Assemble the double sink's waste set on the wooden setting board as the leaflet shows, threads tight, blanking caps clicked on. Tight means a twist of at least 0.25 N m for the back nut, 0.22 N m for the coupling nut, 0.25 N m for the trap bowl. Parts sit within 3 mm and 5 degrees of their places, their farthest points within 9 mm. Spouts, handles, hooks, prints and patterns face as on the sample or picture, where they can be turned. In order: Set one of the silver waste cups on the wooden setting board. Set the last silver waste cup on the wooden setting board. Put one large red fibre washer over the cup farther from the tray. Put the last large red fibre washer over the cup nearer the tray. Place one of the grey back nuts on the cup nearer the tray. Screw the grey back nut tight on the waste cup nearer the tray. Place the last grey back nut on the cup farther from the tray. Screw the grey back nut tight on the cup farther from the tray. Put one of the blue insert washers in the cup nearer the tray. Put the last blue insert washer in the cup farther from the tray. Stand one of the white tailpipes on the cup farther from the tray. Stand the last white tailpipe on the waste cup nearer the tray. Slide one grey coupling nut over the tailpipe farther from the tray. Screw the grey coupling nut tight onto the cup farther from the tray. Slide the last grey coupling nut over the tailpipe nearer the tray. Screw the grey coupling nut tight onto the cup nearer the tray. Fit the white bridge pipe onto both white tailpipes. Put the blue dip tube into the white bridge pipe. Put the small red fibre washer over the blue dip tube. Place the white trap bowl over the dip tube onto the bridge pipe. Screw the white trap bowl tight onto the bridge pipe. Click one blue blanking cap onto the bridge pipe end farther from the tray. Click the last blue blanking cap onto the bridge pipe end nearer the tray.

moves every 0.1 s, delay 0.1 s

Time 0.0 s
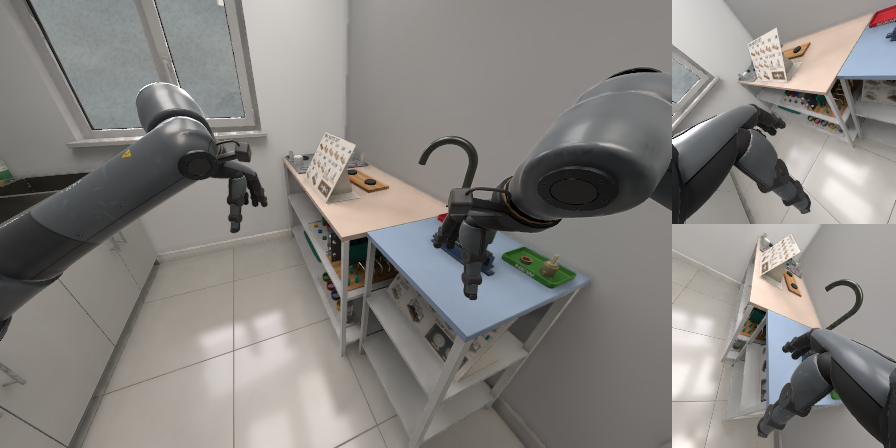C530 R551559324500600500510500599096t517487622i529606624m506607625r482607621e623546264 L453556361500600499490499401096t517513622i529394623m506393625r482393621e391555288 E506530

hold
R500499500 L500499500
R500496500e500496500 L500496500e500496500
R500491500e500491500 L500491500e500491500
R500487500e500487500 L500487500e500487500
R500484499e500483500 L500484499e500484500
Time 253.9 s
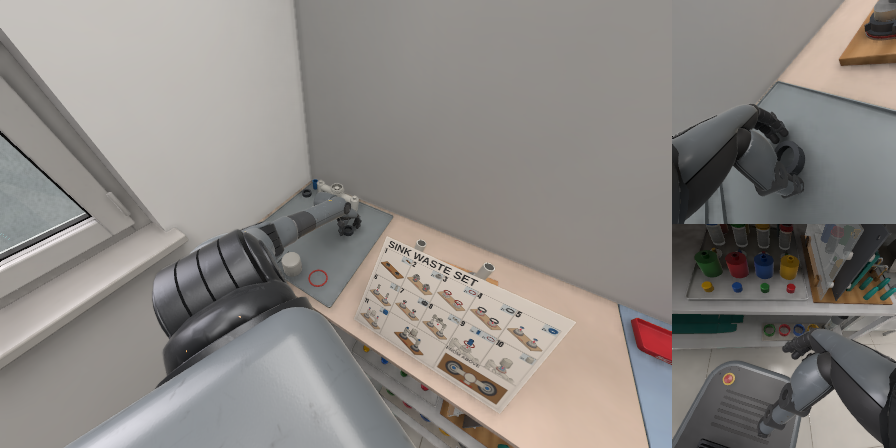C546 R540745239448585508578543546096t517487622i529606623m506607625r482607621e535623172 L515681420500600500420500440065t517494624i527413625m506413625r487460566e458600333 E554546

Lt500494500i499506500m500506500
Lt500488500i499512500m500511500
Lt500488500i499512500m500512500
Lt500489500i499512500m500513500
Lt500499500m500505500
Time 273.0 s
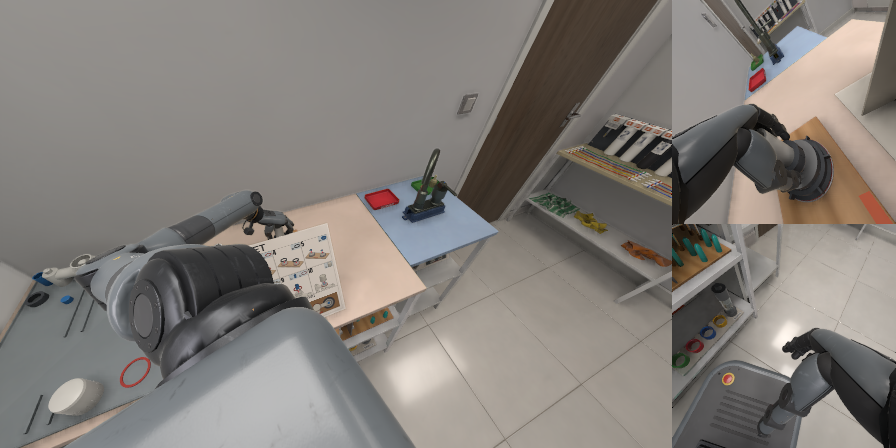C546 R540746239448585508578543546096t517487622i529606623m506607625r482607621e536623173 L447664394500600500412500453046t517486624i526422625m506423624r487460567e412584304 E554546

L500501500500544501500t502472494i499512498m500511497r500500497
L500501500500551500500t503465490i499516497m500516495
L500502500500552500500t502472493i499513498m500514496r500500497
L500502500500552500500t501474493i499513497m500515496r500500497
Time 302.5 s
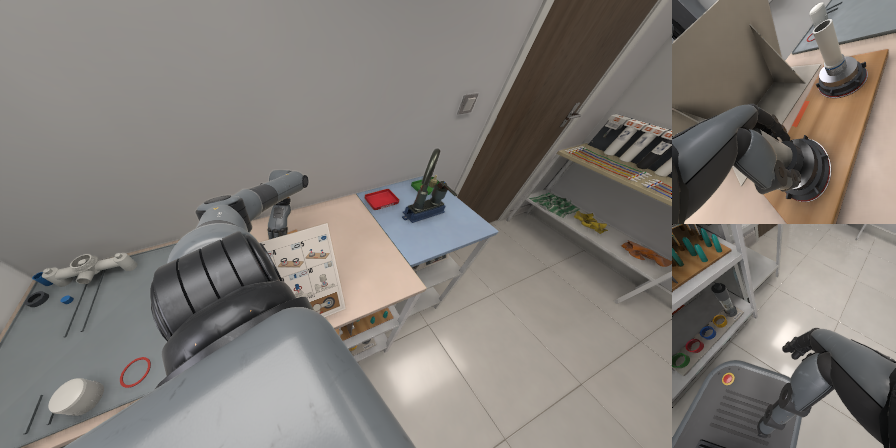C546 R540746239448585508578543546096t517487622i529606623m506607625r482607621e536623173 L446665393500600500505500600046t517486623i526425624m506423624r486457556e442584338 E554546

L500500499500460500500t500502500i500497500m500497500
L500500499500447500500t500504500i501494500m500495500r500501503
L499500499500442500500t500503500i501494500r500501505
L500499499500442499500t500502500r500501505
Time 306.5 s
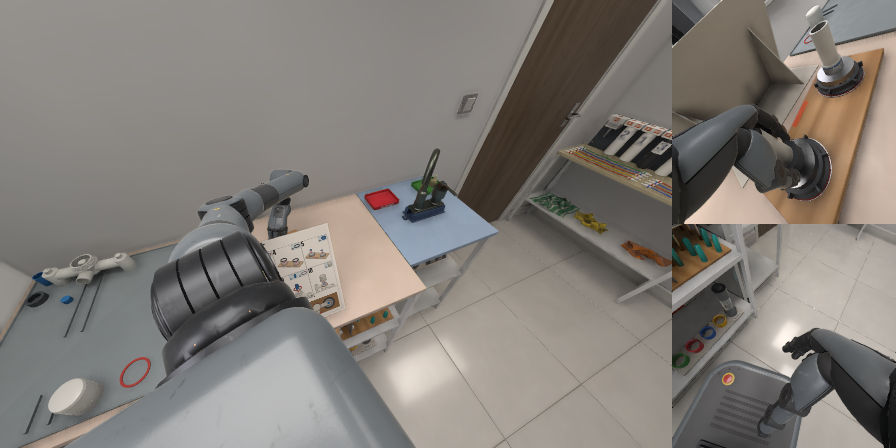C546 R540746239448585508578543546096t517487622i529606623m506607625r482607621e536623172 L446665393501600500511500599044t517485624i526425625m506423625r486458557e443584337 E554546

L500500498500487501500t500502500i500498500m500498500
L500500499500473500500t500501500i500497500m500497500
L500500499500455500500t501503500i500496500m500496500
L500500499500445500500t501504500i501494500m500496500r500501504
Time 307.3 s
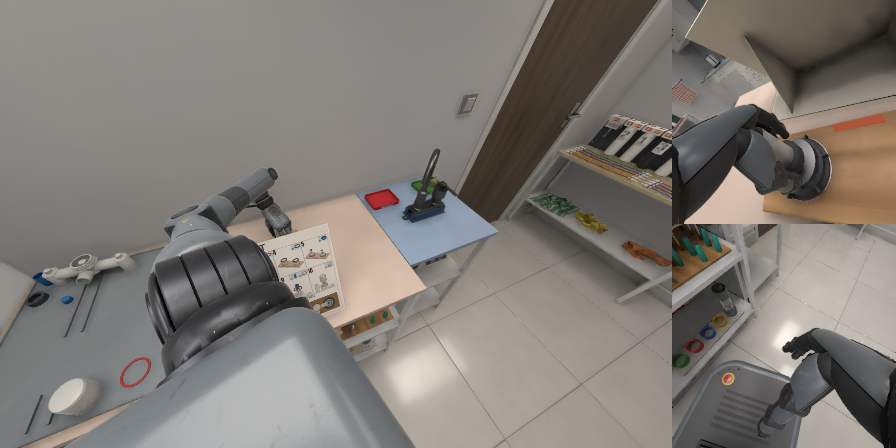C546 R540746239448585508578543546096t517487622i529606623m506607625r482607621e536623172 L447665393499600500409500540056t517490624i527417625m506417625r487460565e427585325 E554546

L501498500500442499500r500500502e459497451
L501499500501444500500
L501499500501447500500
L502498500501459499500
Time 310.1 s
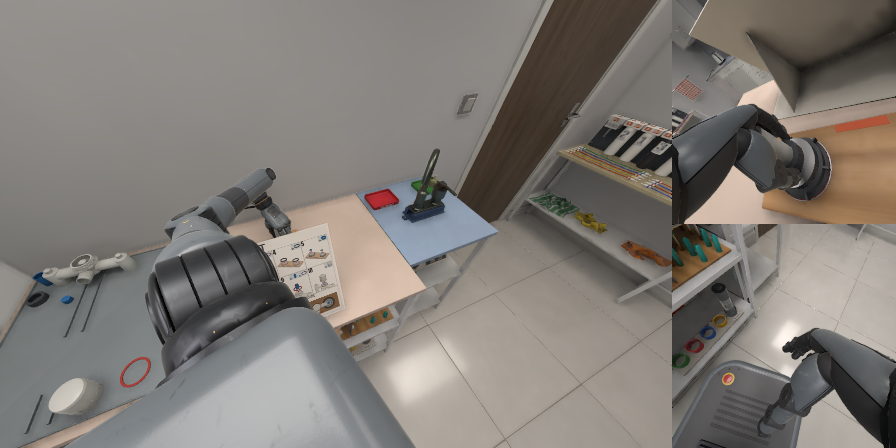C546 R540746240448585509578543546096t517487622i529606623m506607625r482607621e535623173 L446666394501600500417501555041t518482623i526425624m506425624r487458558e431585330 E554546

Lt503454482m500524492
L500507500
L500508500i498524494
Lr500500499
hold
L501508500500501500500
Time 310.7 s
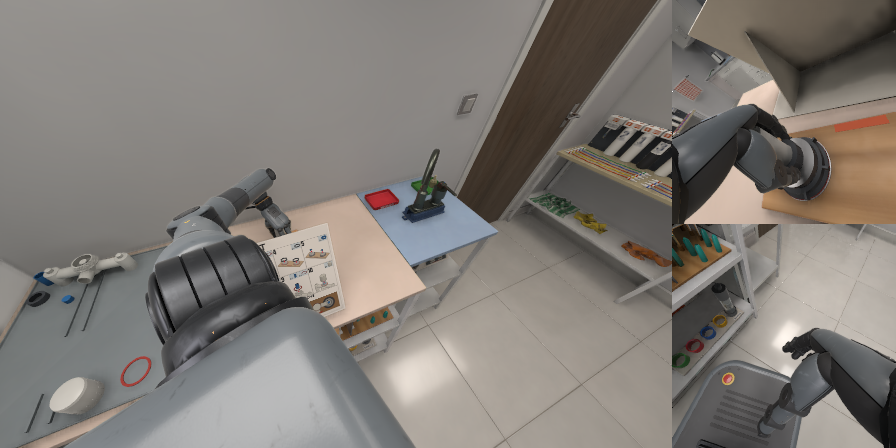C546 R540746240448585509578543546096t517487622i529606623m506607625r482607621e536623173 L446666394501600500417500555040t518482623i526426624m506425624r486458557e432585331 E554546

L501509500500503500500
L500509500500509501500
L500508500499515501500
L500508500499518501500
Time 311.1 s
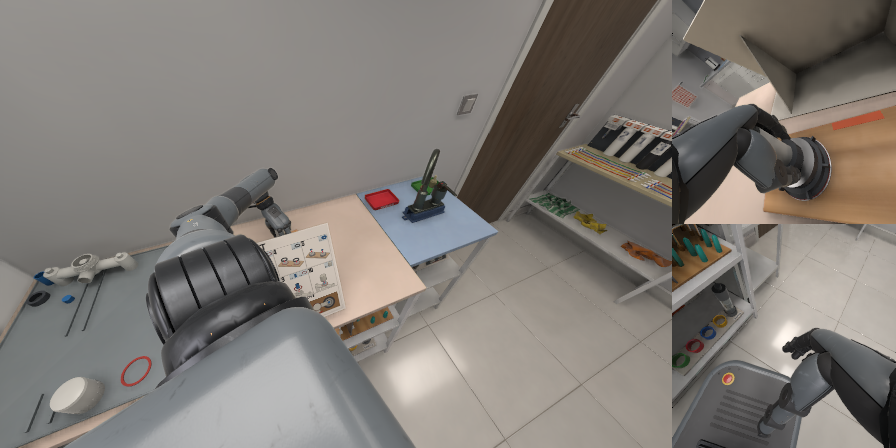C546 R540746240448585509578543546096t517487622i529606623m506607625r482607621e536623174 L447666394501600501424500565040t519482624i526426624m506425624r486458556e435585333 E554546

L499509500500519501500
L499509500500515501500
L499508499499510501500t498455482i498524493
L499508499499508500500
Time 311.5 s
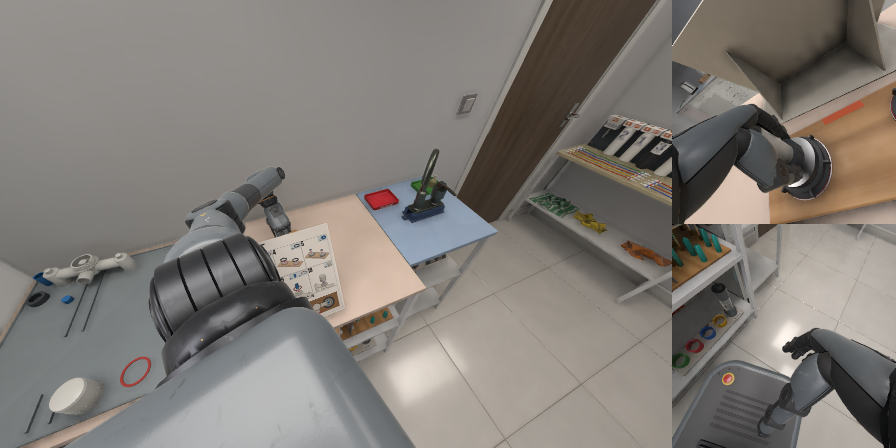C546 R539746240448585509578543546096t517487622i529606623m506607625r482607621e535623173 L446666394501600500438500579040t521482624i526426624m506425624r486458556e439585336 E554546

L499509499500508500500
L500509499500508501500
L500508499500508501500
L500508499500512501500t498454482
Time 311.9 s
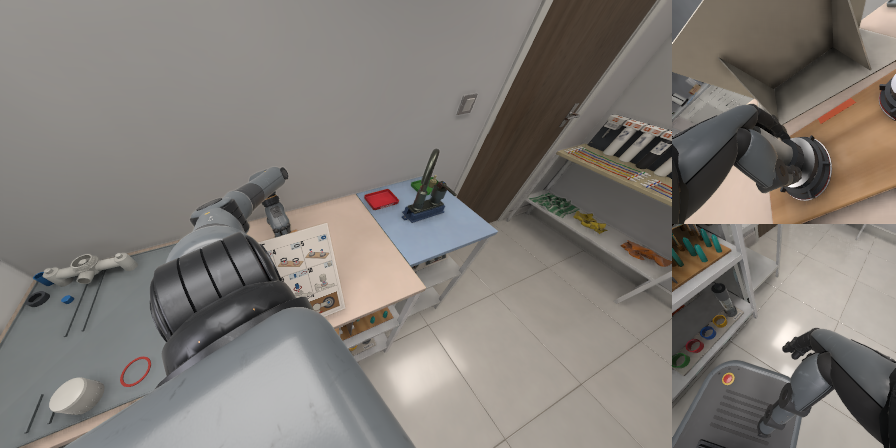C546 R540746240448585509578543546096t517487622i529606623m506607625r482607621e535623173 L446666394501600501447500585040t519482623i526426624m506425624r486458556e441585337 E554546

L499509500500516501500
L500509500499514501500
L500508500499510501500t499456483i498523494m500523492
L501509500500508500500
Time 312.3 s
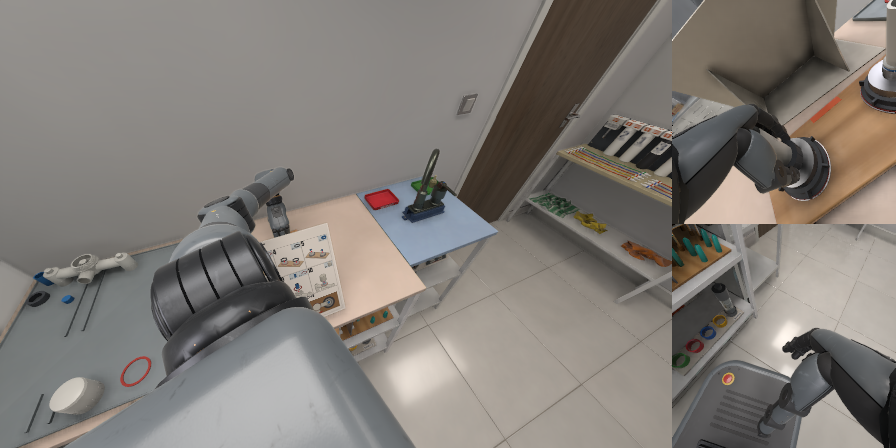C546 R540746240448585509578543546096t517487622i529606623m506607625r482607621e535623173 L446666394501600500462500593040t516482623i526426624m506425624r486458556e444585339 E554546

L501509500500508500500
L500501501500500500500
Lt502457484i499522494
hold
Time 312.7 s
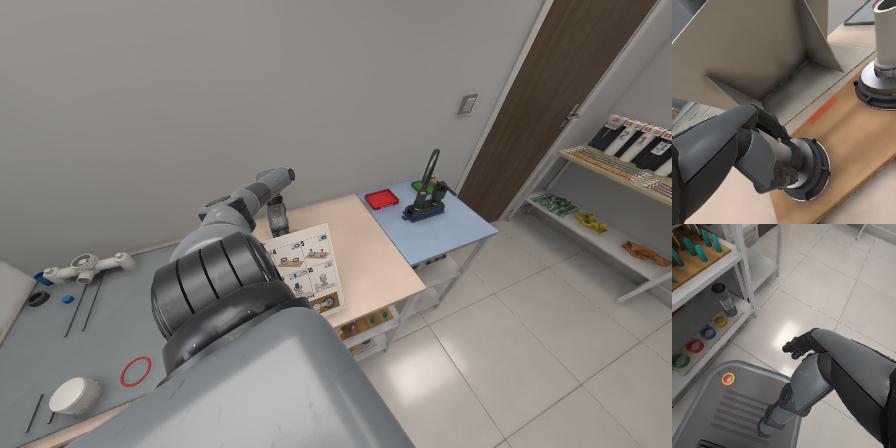C546 R540745239448585508578543546096t517487622i529606623m506607625r482607621e536623173 L446665394501600500464501593040t513481623i526427624m506424625r486458556e444585338 E554546

hold
L502502501
hold
L502504501500502500500t506460486i499520495m500523492
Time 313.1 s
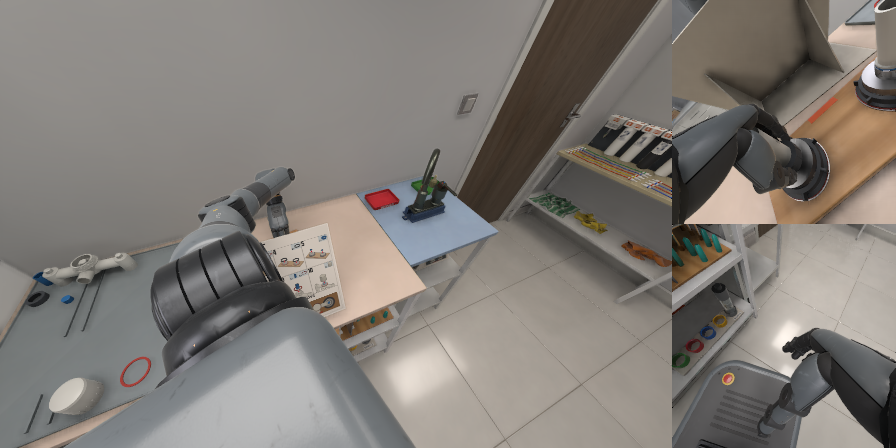C546 R540746239448585509578543546096t517487622i529606623m506607625r482607621e536623173 L446665394501600500464501593040t513481623i526427624m506424625r486458556e444585338 E554546

L502506501501505500500t506461487i499519495
L502506502501508501500t506462487m500522492
L502507502500509501500t505463488m500521493
L501508502500508500500
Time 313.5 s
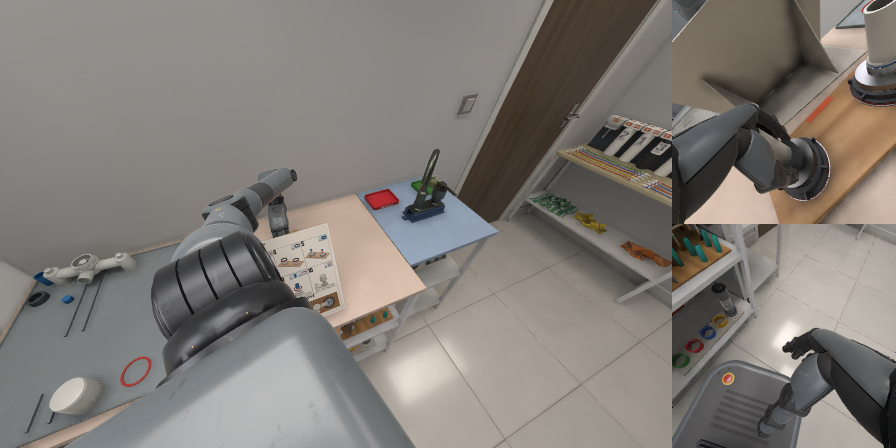C546 R540746240448585509578543546096t517487622i529606623m506607625r482607621e536623173 L446666395501600500473501596040t517482623i526426624m506424624r486458556e446585340 E554546

L501508501501508500500t503458485i498522494m500523492
L501508501501507501500t502456482i498524493m500524491
L500509501500506501500t501455482m500524491
L499502502500498500500
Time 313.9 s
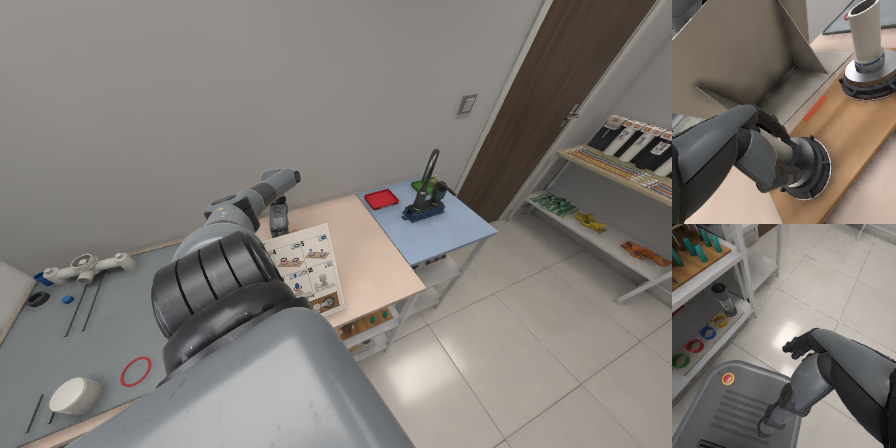C546 R540746240448585509578543546096t517487622i529606623m506607625r482607621e536623174 L446666395501600500482500598040t519481623i526426624m506425624r486458556e446585340 E554546

hold
hold
L501502501
hold
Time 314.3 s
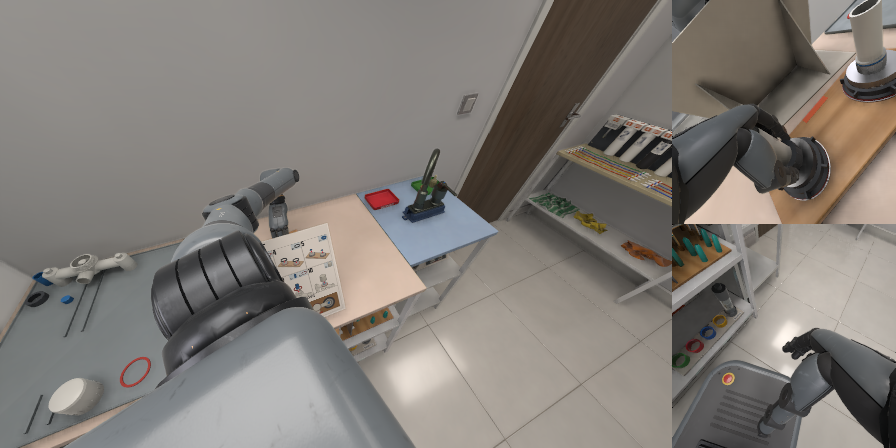C546 R540746239448585509578543546096t517487622i529606623m506607625r482607621e536623173 L446665394502600500478500598040t516481623i526426624m506424624r486458556e445585339 E554546

L501501501500500500500t501476495i499512498m500513497
L501500500t500499500i500500501m500501500
L500500499t500501500i500499500m500499500
Lt500501500i500499500m500499500
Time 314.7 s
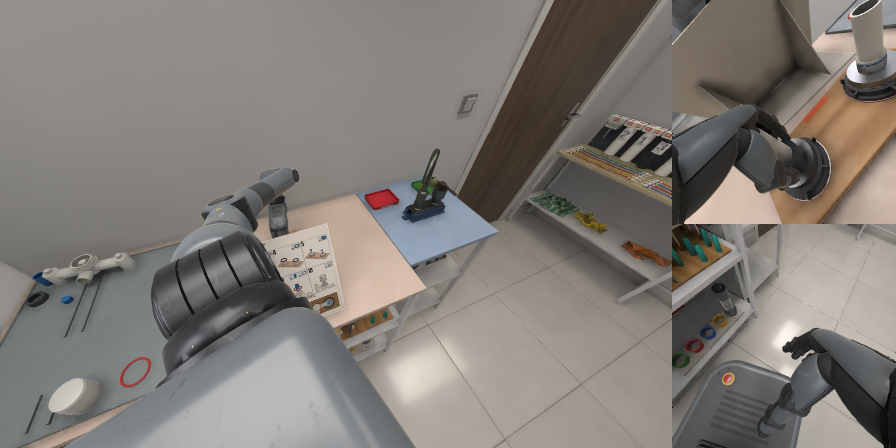C546 R540746239448585508578543546096t517487622i529606623m506607625r482607621e536623172 L446665394502600500478501598044t516484624i526424625m506423625r486458556e444585338 E554546

L500494500t500501500i500498500m500498500
L501483501t500501500i500497500m500497500
L500471502t500508499i501491499m500491499r500501504e483485499
L499463500t500511500i501487500m500488500r500502506e478474499
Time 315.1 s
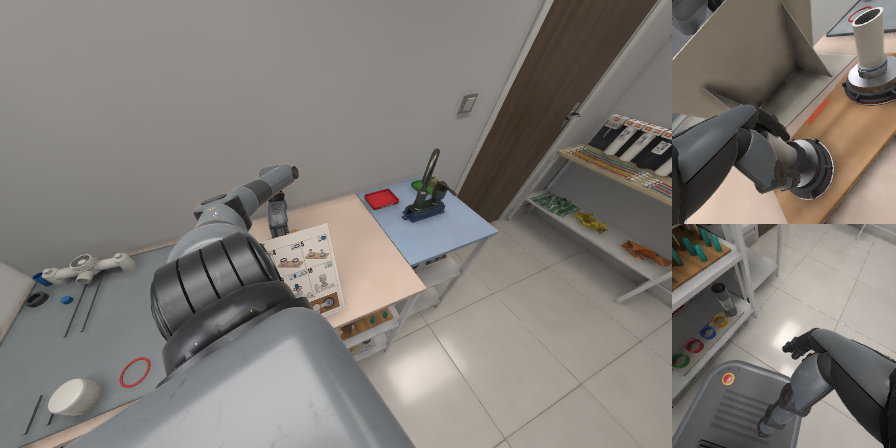C546 R540746239448585508578543546096t517487622i529606623m506607625r482607621e535623172 L446658394502600500478500598050t516486623i527420625m506418625r487458557e440581337 E554546

L500463499t501509500i501492500m500492500r500502508e479470500
L500468499t501504500m500498500e485474500
L500479499i500501500m500502500r500500504e491484499
L500490500
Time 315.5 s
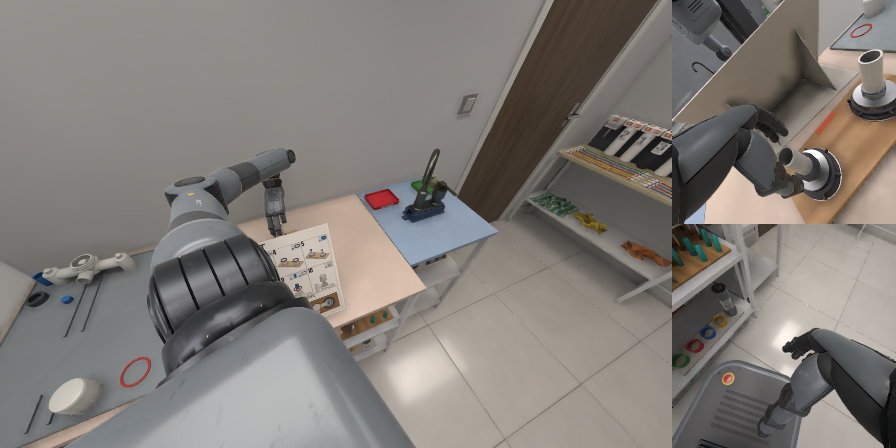C546 R540746239448585509578543546096t517487622i529606623m506607625r482607621e536623173 L446645394502600500478500598066t517494623i527412625m506411625r487460565e433571337 E554546

Lr500500502
hold
L500501500500501500500
hold
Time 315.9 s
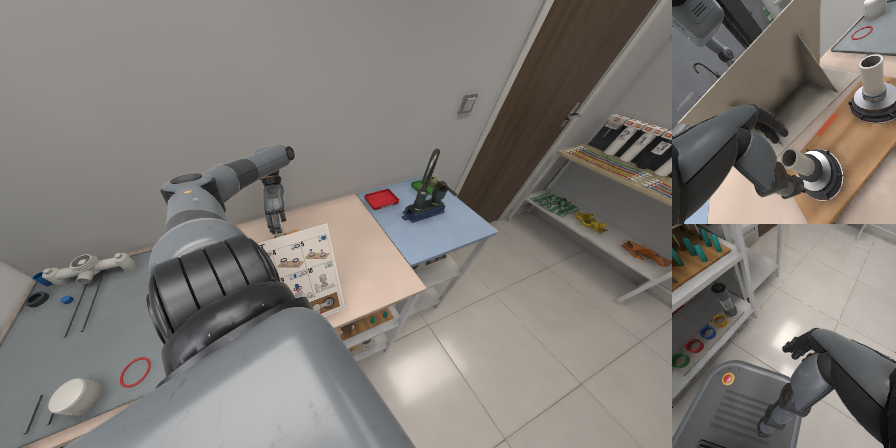C546 R540746239448585508578543546096t517487622i529606623m506607625r482607621e536623172 L446645394502600500478500598065t517494623i527413625m506413625r487460567e433571337 E554546

hold
hold
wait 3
L499489498500496500500t500493500i500505500m500506500e494488500
L498477496500492500500t500487500i499510500m500511500e487474497
